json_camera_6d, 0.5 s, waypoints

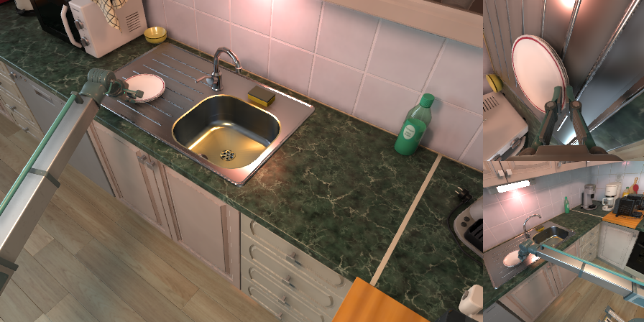R -446 -253 1476, 15 12 98, -20 98 -9, 5. Base. Camera 959, 0 -67 -74
{"arm": {"position": [-0.446, -0.253, 1.476], "rotation": [0.968, 0.183, -0.173, -0.200, 0.976, -0.089], "gripper": 0.005}, "base": [0.000, 0.000, 0.000]}

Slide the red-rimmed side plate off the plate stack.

{"arm": {"position": [-0.446, -0.258, 1.467], "rotation": [0.968, 0.190, -0.165, -0.151, 0.963, 0.224], "gripper": 0.000}, "base": [0.000, 0.000, 0.000]}
